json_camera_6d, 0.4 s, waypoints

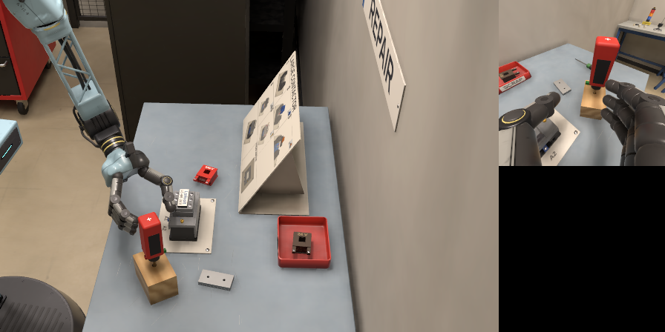R -235 112 1446, 50 82 -26, -82 36 -45, 77, tips 0 -52 176, 30 49 178, 0 49 178, -30 49 178. Base. Camera 1186, 1 -75 -66
{"arm": {"position": [-0.235, 0.112, 1.446], "rotation": [0.272, -0.440, -0.856, -0.820, 0.359, -0.445], "gripper": 0.077, "thumb": [0.000, -0.052, 0.176], "index": [0.030, 0.049, 0.178], "middle": [0.000, 0.049, 0.178], "ring": [-0.030, 0.049, 0.178]}, "base": [0.000, 0.000, 0.000]}

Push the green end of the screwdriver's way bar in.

{"arm": {"position": [-0.256, 0.134, 1.429], "rotation": [0.148, -0.565, -0.812, -0.883, 0.295, -0.366], "gripper": 0.077, "thumb": [0.000, -0.052, 0.176], "index": [0.030, 0.049, 0.178], "middle": [0.000, 0.049, 0.178], "ring": [-0.030, 0.050, 0.178]}, "base": [0.000, 0.000, 0.000]}
